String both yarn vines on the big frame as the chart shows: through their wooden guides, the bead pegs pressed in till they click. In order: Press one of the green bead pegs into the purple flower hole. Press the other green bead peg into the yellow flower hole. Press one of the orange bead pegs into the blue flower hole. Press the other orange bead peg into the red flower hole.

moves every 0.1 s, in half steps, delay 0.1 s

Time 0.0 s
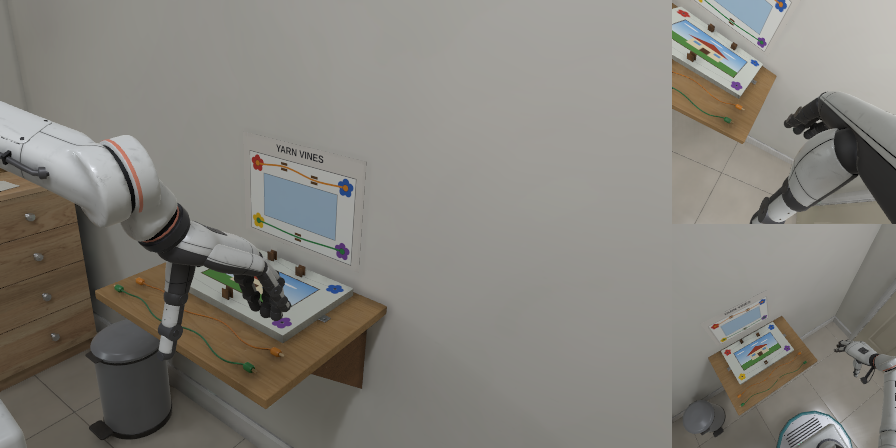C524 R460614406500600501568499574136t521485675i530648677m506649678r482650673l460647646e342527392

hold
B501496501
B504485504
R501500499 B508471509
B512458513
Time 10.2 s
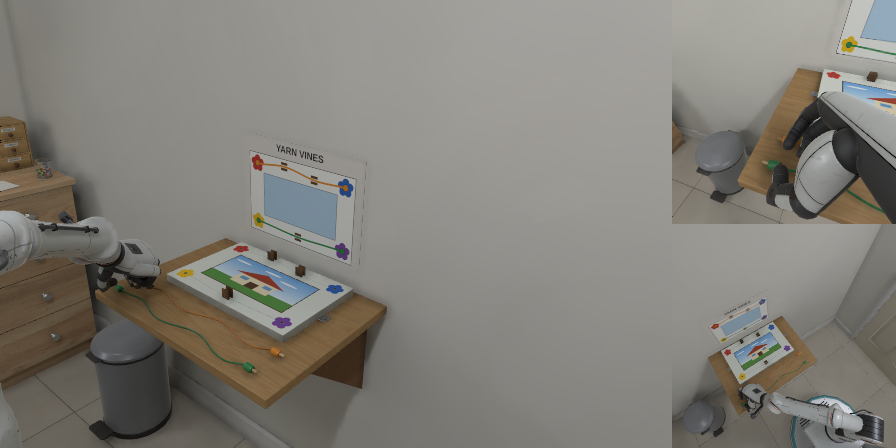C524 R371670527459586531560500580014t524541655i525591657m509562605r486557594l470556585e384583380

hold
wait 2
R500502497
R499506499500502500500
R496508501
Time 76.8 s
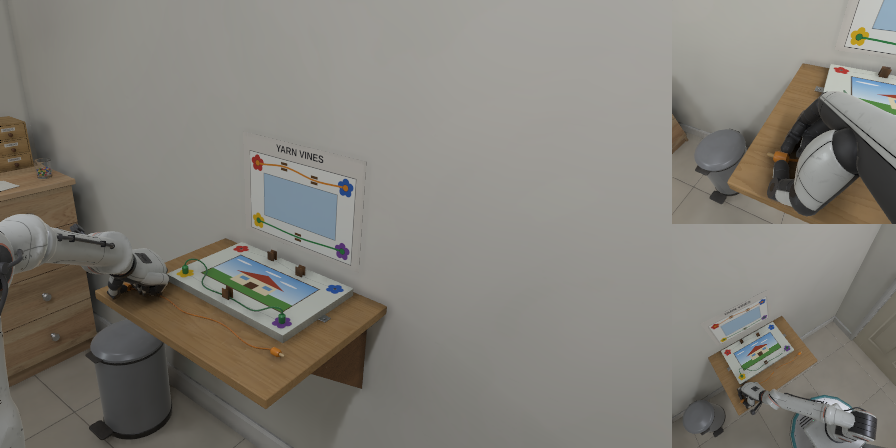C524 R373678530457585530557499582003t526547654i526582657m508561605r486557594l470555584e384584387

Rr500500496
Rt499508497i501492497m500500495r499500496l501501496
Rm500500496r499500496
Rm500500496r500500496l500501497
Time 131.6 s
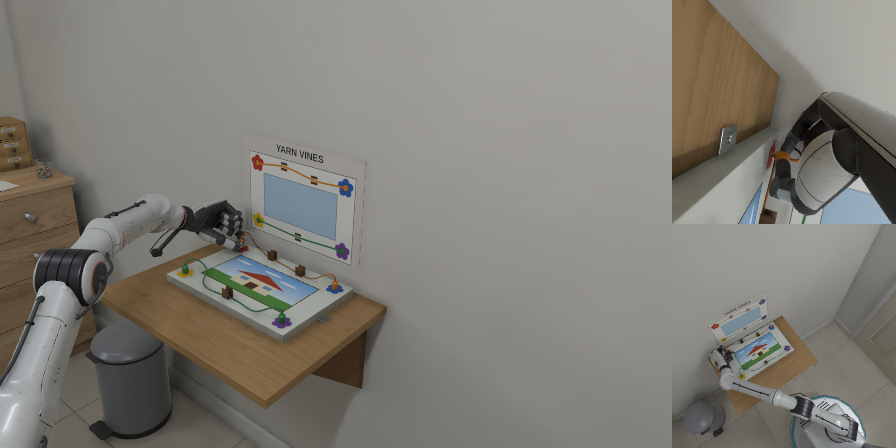C524 R439668585585552504498496600001t524550654i526581656m509564589r485561580l469559572e386621446

R500512497
R500514497
R503518497
R503520497
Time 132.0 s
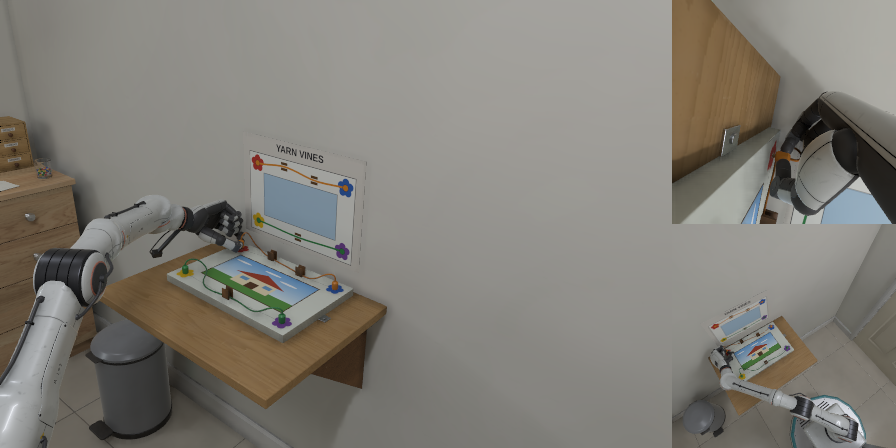C524 R439668585585552504497496600001t524550654i526581656m509564589r485561580l469559572e386621446

hold
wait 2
R503518497
R503520497
R504522496
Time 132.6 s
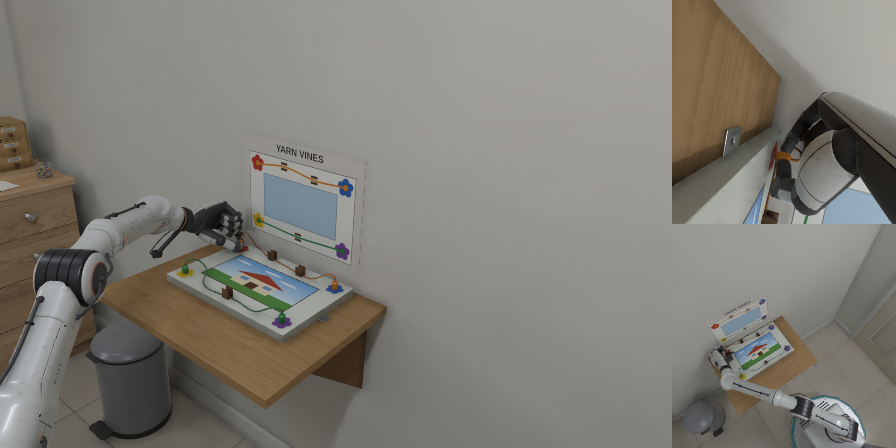C524 R439669585585552505497495600001t523550654i526581656m509564589r485561580l469559572e386621446

R503522497
R503522497
R503524497
hold
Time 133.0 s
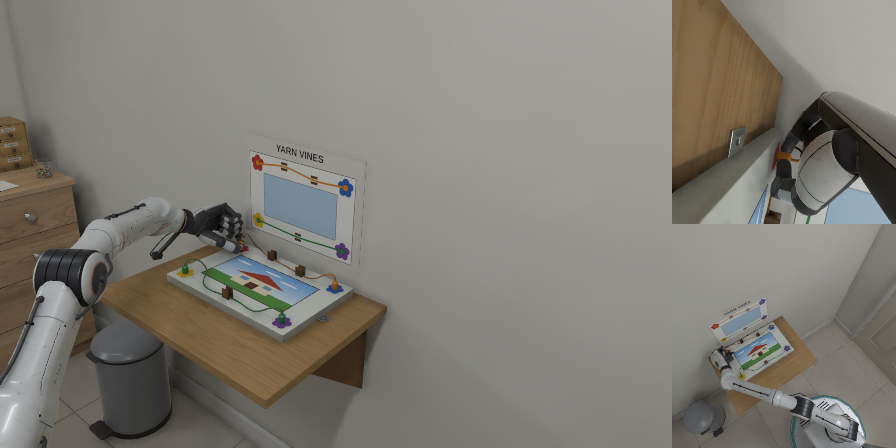C524 R439670585585552505497495600001t523550653i526581656m509564589r485561580l469559572e386621446

hold
R503516497
R503508497
R503502497
R503496497
R503494497
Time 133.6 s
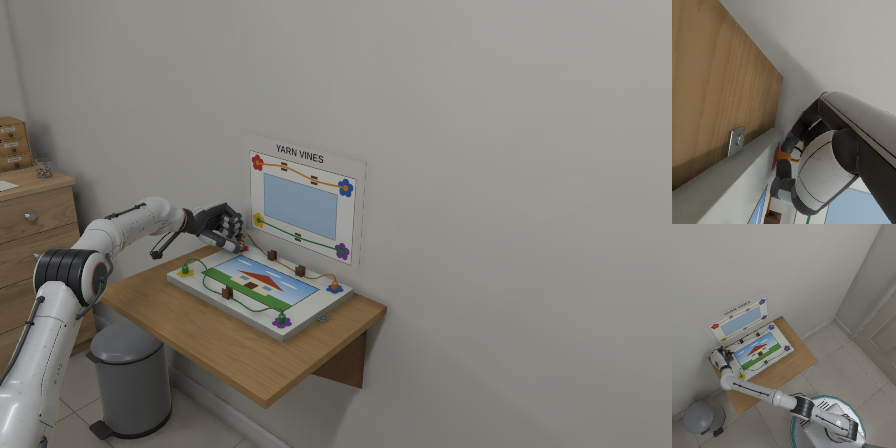C524 R439670585585552504497496600001t523550654i526581656m509564589r485561580l469559572e386621446

R502492496
hold
R500492497
Rt503522488
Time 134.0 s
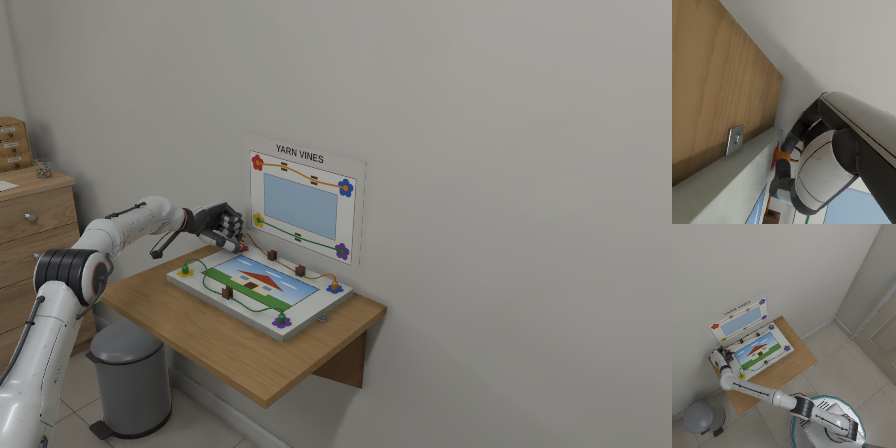C524 R439669585585552504497496600001t524550654i526581656m509564589r485561580l469559572e386621446

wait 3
R500490497
R500488497
hold
hold
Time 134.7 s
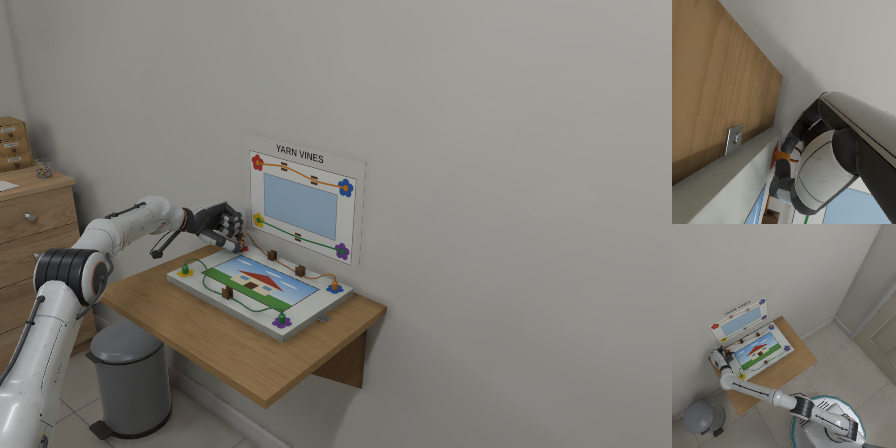C524 R439669585585552504498496600001t524550654i526580656m509564589r485561580l469559572e386621446

hold
R500492497
hold
R500492497
R500494497
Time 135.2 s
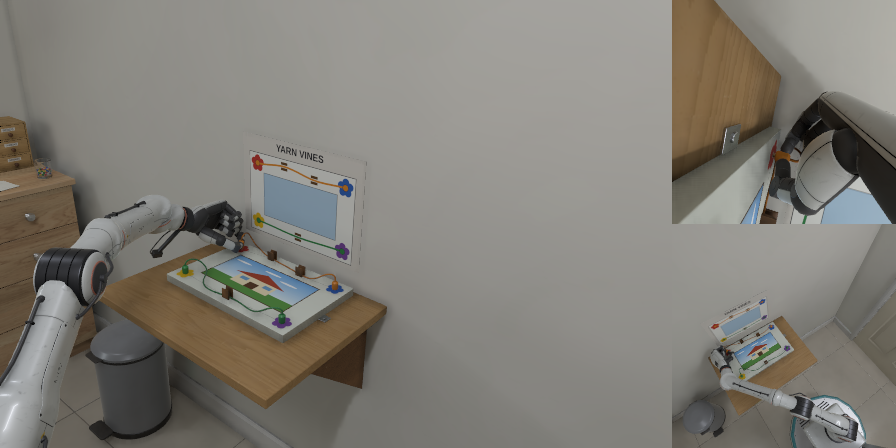C524 R439668585585552504497496600001t524550654i526580656m509564589r485561580l469559572e386621446

hold
Rt503522489
hold
hold
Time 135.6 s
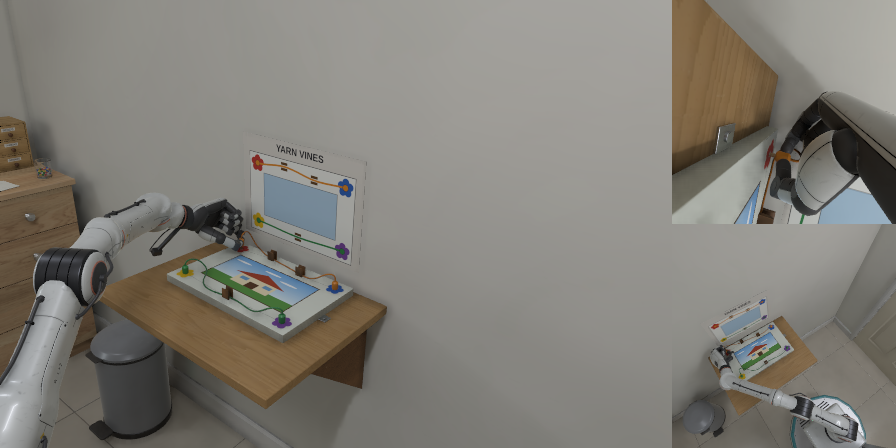C524 R439667585585552504497496600001t523550654i526581656m509564589r485561580l469559572e386621446

R502502496
R502504496
R502506496
R502508496
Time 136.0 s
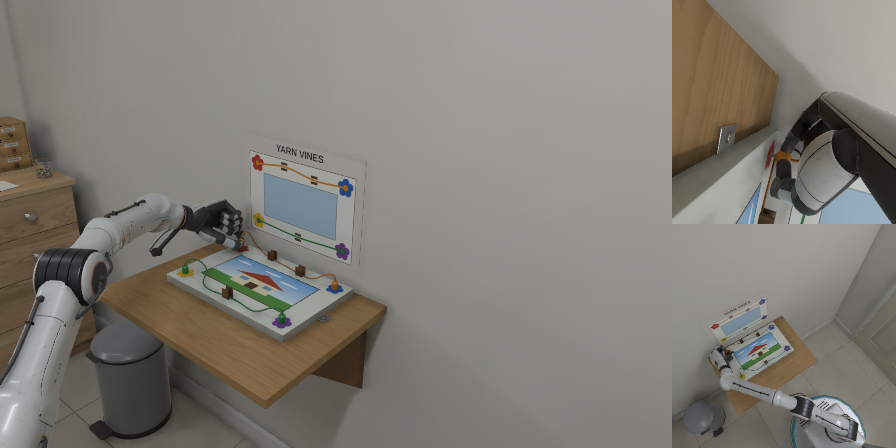C524 R439667585585552504497496600001t523550654i526581656m509564589r485561580l469559572e386621446

R503510497
R503510497
R502512496
R502514496
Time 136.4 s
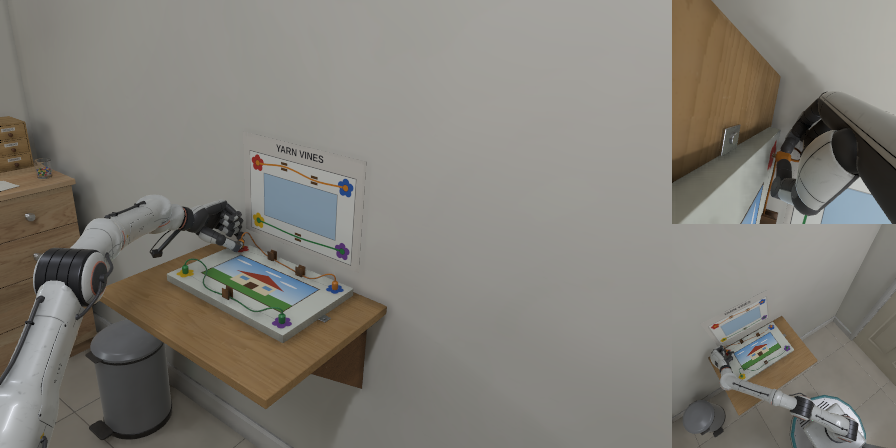C524 R439668585585552504497496600001t522551654i526581656m509564589r485561580l469559572e386621446

R502516496
R502518496
R504520496
R504522496
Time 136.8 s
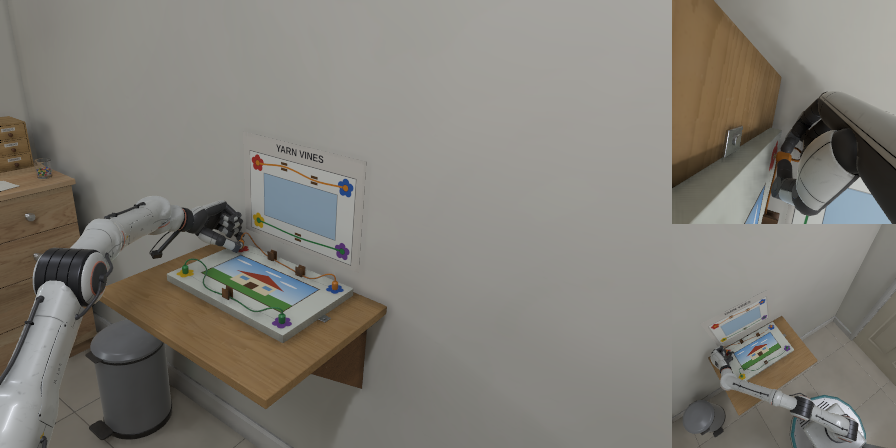C524 R438669585585552505497495600001t522551654i526581656m509564589r485561580l469559572e386621446

hold
R504522496
hold
hold
R503512497t502511495i502488494
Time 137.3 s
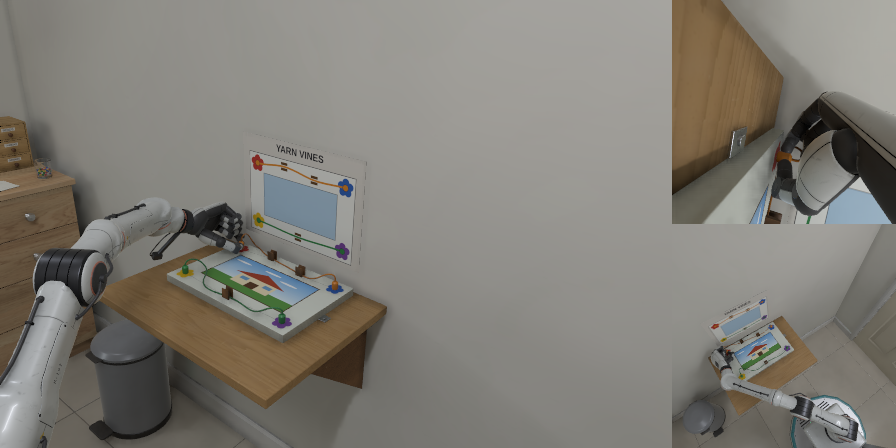C524 R439670585585552505497495600001t522551653i526581656m509564589r485561580l469559572e386621446

R503508497t501500500i500499500
R504506496t500499500i500501500
R504504496t500499500i500501500
Rt500499500i500501500
R502496496t501498500i500502500
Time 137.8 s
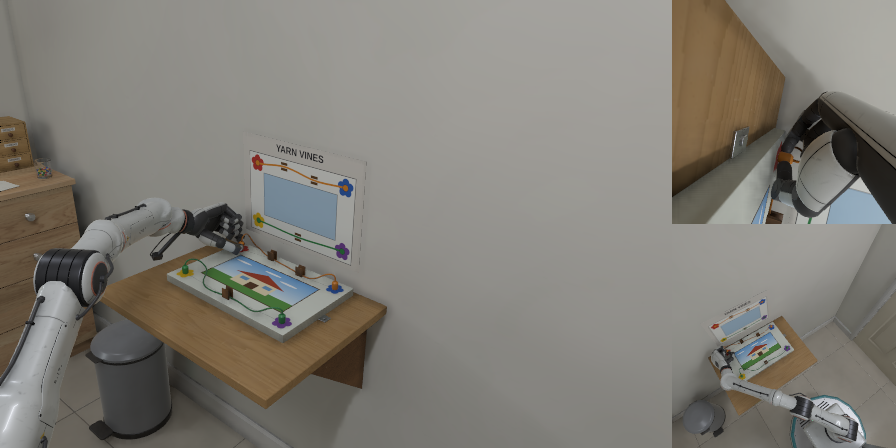C524 R439670585585552504498496600004t521548654i526582656m509564589r485561580l469559572e386621446

R500492497t502492500i499510500m500498506r500500504l501498503
R496482496t502491501i498511500m500497510r500498505l501497505
R477454486503502503500t502496501i499507500m500497511r500497510l501497508
R459426473501506507500i500501500m499500509l500499505
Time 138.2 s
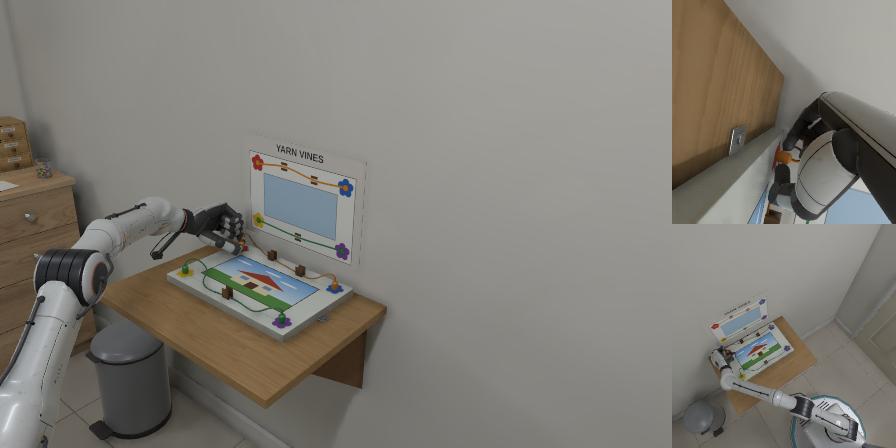C524 R439669585585552504498496600014t523541654i525591656m509562595r486560583l469557575e386621446

R458416451502510514500m499501506r500501505l500500504
R472426434502516520500r500500503l501500502
R480430424502520523500m500500502r500500503l501499503
R478432422503520524500l501500502
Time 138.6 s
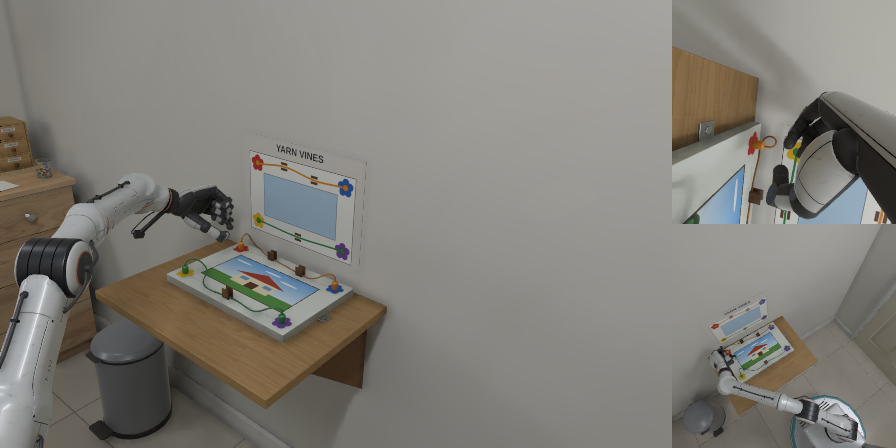C524 R431654575580560500505494600015t524541655i525593656m509562604r486558591l469556582e383611438

R478430420503520524500r500499502l501500502
R478428420500520524500
R480430421500520524500
R478432422500520524500
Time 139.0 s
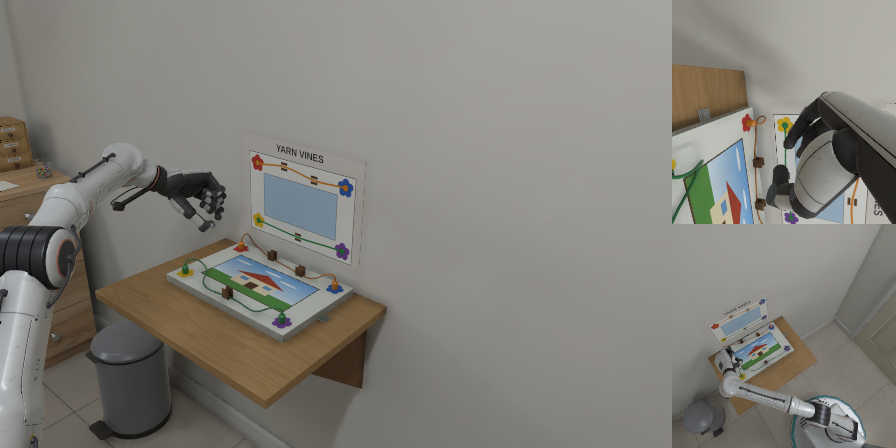C524 R426641560570571492518493598015t524541655i525593656m509561605r486557594l470556584e382601427

R480430421500520524500
R480430421500520524500
R481432420500520524500
R481438425502520523500
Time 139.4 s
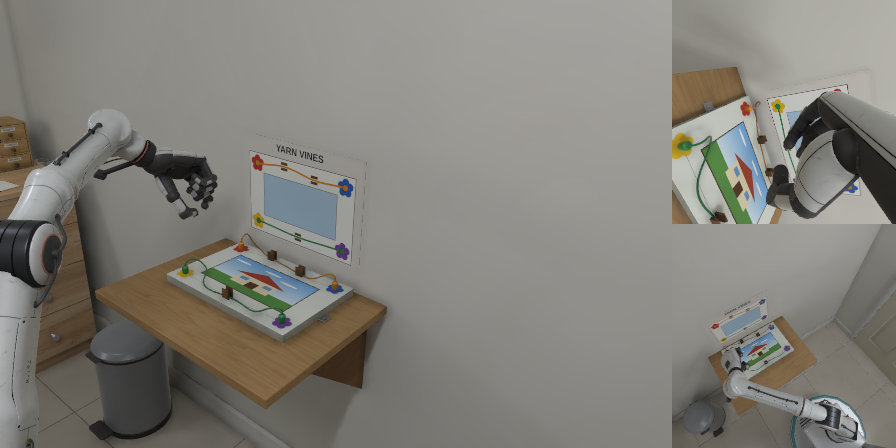C524 R420626541552584485533497594015t524541655i525593656m509561605r486557594l470555584e383595418

R488460451
R497486481498506504500
hold
hold
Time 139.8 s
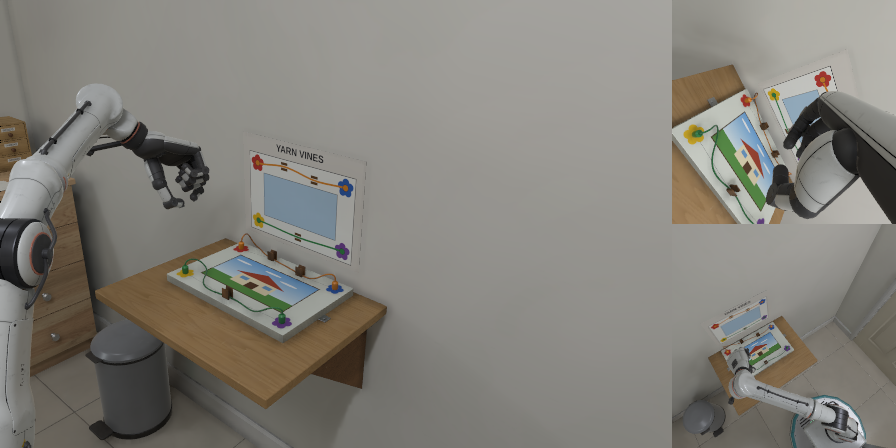C524 R416617531542589482541499591015t524541655i525593656m509561605r486557594l470555584e383592413

hold
hold
hold
R503502497
hold
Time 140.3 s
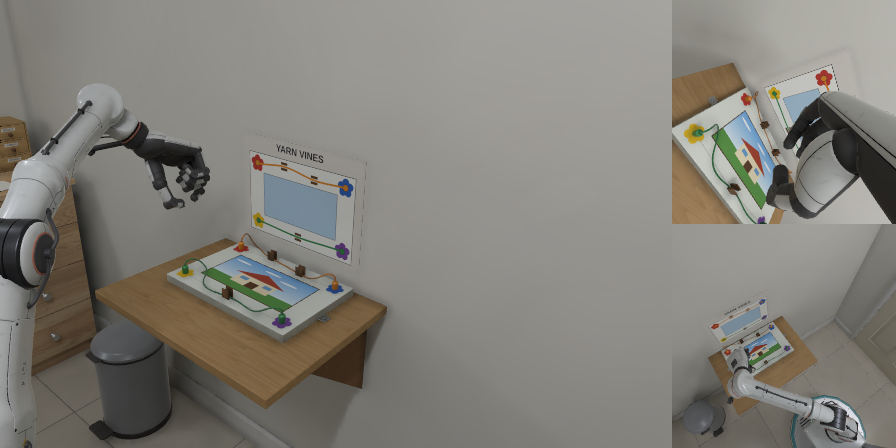C524 R416617531542589481542500591015t524541655i525593656m509561605r486557594l470555584e383593414

hold
R500498497
hold
hold
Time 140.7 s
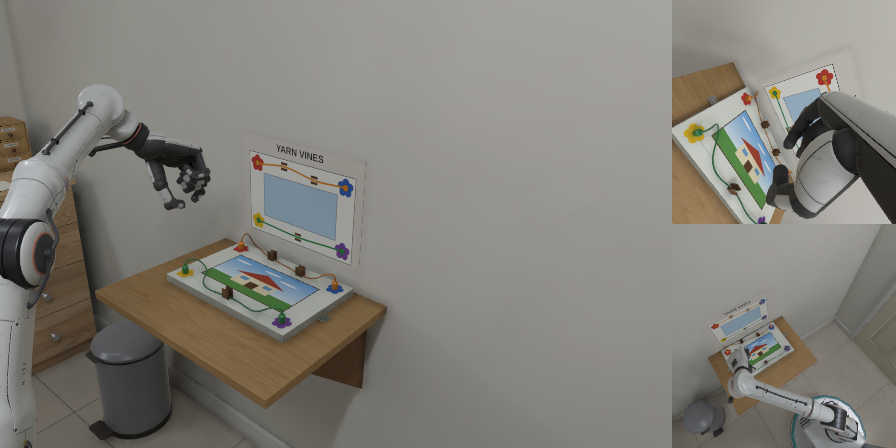C524 R416618531542589481542500591015t524541655i525593656m509561605r486557594l470555584e383593414

hold
hold
hold
hold
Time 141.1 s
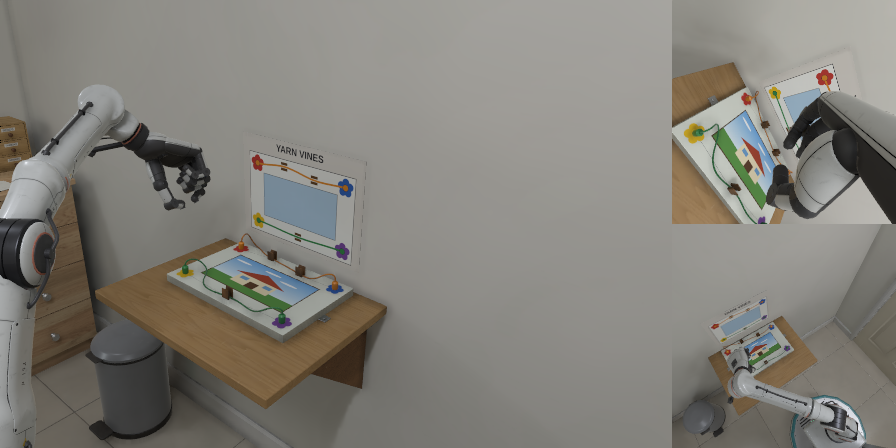C524 R416618531542589481542500591015t524541655i525593656m509561605r486557594l470555584e383593414

hold
hold
hold
hold
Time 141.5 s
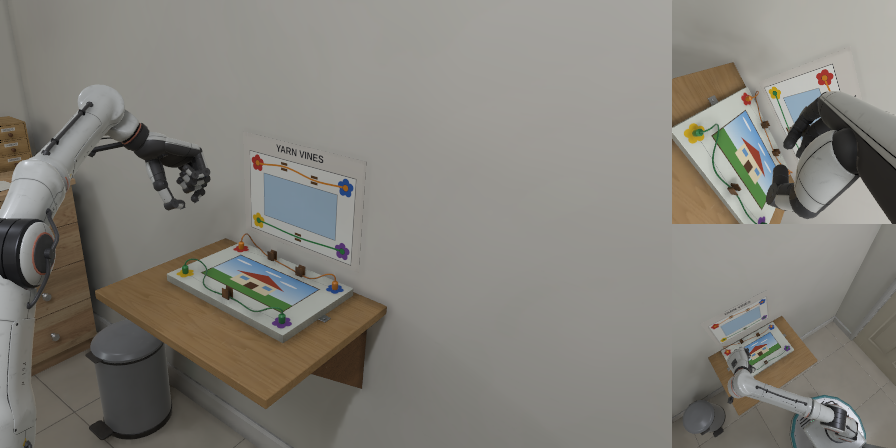C524 R416618531542589481542500591015t524541655i525593656m509561605r486557594l470555584e383593414

done
